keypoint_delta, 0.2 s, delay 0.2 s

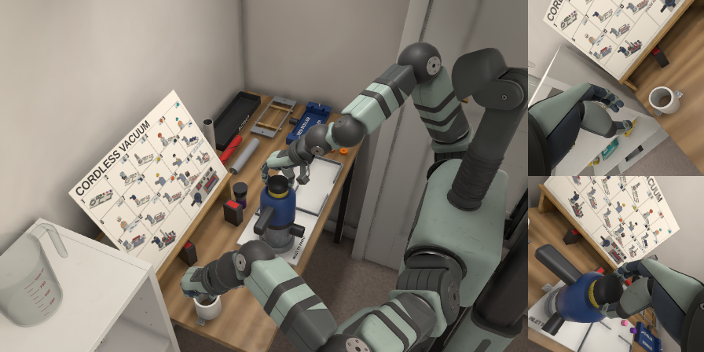R 33 838 800, 1 100 1, -89 0 46, 45, tips 8 10 104, 21 66 105, 5 68 105, -9 36 47. L -139 891 513, 1 100 0, 91 -1 -41, 26, tips 13 -20 105, 20 -58 106, 6 -58 105, -9 -34 55. Base. Camera 1092, 0 71 70, 100 0 0

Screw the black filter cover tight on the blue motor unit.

R499499500504499497497500502t500500500i500501500m500501500r500500500 L500500500504500498496501502t500500500i500500500m500500500r500500500 B500500500
